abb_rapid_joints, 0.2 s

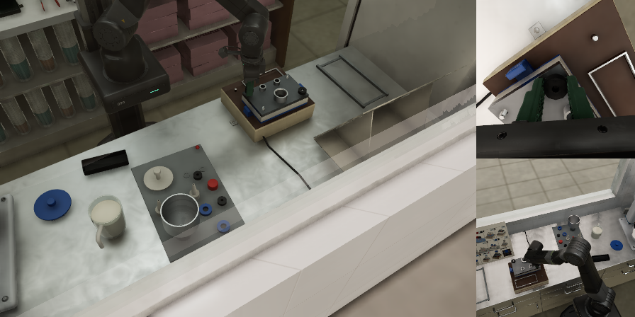R joints -45 36 89 0 54 164, 446 293 134, 1 0 -100, -88 48 -1, 26. Torso joints 491. Base. Camera 1285 -295 1099, -50 34 -80, 52 86 3
MoveAbsJ [-45.1,36.2,89.4,-0.4,54.1,164.0], vmax, fine, tool0;
g_MoveTo 26.0;
Set_torso [490.9];
Set_base [0.0,0.0,0.0];

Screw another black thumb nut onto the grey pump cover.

MoveAbsJ [-45.2,36.2,89.6,-0.5,54.1,166.2], vmax, fine, tool0;
g_MoveTo 0.0;
Set_base [-0.1,-0.1,0.0];
